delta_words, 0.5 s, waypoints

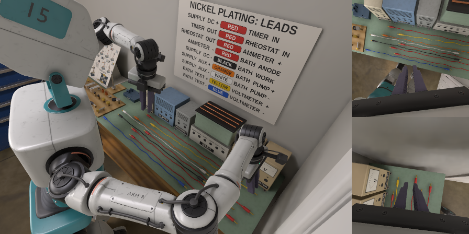R 328 641 412, 30 95 -4, -65 17 -74, 17. L -83 499 668, -3 99 15, 92 9 -37, 17. Base. Camera 778, 5 63 78, 100 -7 0

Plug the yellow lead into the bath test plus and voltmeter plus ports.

R right 25 down 31 away 27 L right 5 down 90 away 93 tipaway 8 ccw 32 tipright 1
